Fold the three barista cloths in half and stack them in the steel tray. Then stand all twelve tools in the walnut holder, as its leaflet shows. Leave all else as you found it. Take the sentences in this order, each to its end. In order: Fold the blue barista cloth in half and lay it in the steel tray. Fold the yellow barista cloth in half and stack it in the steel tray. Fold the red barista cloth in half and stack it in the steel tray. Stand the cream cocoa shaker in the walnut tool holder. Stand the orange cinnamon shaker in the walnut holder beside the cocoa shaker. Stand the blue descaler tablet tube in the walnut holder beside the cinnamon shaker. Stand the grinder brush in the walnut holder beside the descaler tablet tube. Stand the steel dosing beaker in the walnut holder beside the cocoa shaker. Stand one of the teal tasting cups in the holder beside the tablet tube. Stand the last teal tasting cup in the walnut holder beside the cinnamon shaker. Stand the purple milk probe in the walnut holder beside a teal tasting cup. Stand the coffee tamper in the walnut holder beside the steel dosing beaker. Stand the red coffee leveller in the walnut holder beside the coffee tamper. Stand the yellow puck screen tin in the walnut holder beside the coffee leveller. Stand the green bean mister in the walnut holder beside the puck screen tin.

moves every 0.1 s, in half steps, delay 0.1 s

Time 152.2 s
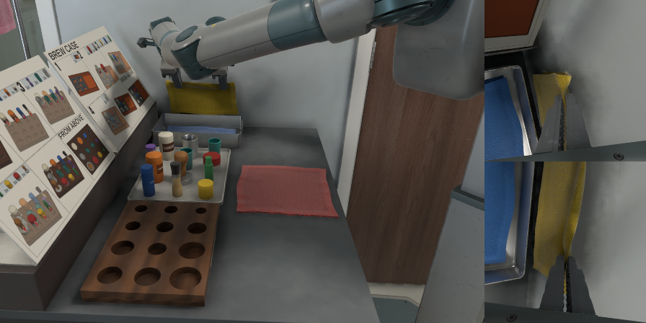C527 R485605596504579561504439579005e567542557 L445605599504579561505439579004e478549479

R502534495 L500536496
R501534490 L501534490501498502500
R504532482496500502500 L501530481498498501500
R502528474492500502500 L501526472494498501500
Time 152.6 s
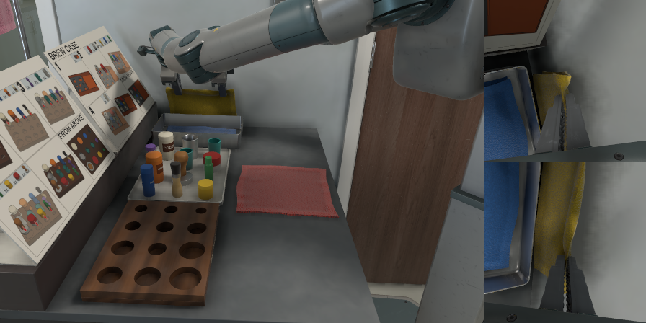C527 R484611596504579562504438578005e567545553 L444611598504579561504439579004e479552479

R504524466489500501500 L502524467491500500500
R505522463488500500500 L503520464489500501500
R505520463488500500500 L502520462489500501500
R504518461489500501500 L501518461489500501500
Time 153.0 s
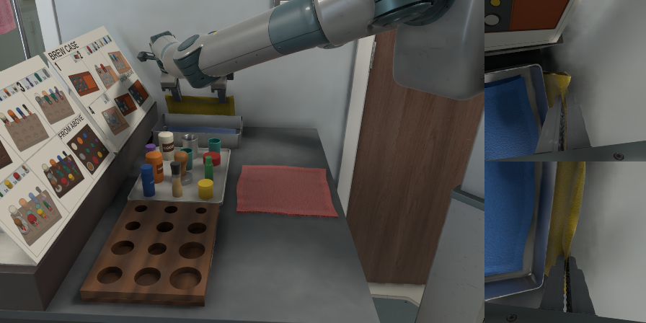C527 R484616590503582557504443582005e567546552 L444616593503582557504443582004e478553476

R502520462489500501500 L501520461489500501500
R505522463489500501500 L503520464489500501500
R504524466489500501500 L503522464489500501500
R504524466489500501500 L503524464491500500500
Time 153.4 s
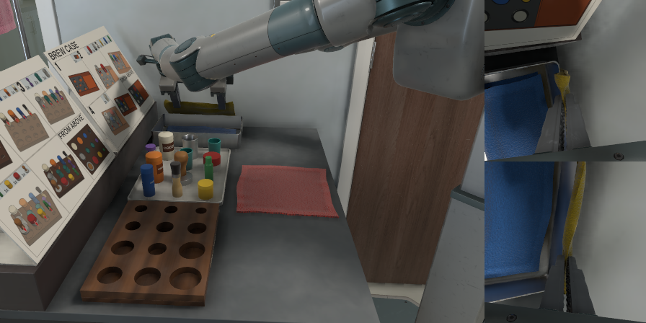C527 R484620584503585552505448585005e567549550 L444620587502585552505448585004e477554473

R504524466489500501500 L503524464491500500500
R504522466491500500500 L501524465491500500500
R503524464491500500500 L501524465491500500500
R503524464491500500500 L502524467491500500500
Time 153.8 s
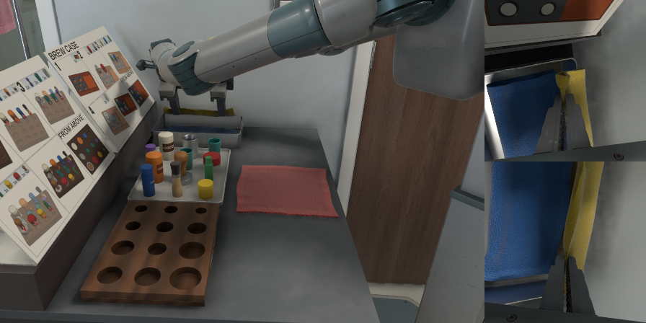C527 R484624579503588547505453588005e567551548 L444624581502588548505452588004e476555470

R504526466491500500500 L502526467491500500500
R503524469492500502500 L502524467491500500500
R503524469494500501500 L502524467
R505524468494500501500 L502524467494500501500
